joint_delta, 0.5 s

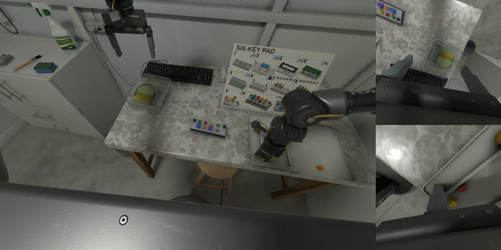R joints 92 40 -117 129 -69 -15 -57, 381 -267 27, 0 0 -100, 80 -60 0, 0. L joints 129 18 -127 80 -75 40 145, 587 235 325, 0 0 -100, 0 100 0, 110. Torso joints 668. Base. Camera 120 7 602, 56 5 -83, 10 -100 0

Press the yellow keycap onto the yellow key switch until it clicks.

R506494490481512508299500 L499499500499500500500500 B500500500
